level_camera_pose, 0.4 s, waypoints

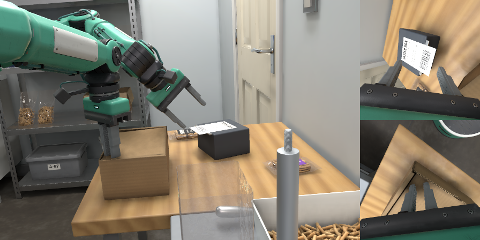R -172 262 736, 0 100 0, -72 0 69, 16. L 14 237 930, 61 76 22, -71 65 -26, 73. Base. Camera 1146, -2 26 96, 100 7 0
R457566434500600500428500569016 L504559482561576522429565474073 B500500500

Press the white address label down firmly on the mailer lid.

R472556430499600499428500569016 L509567484561576522429565473073
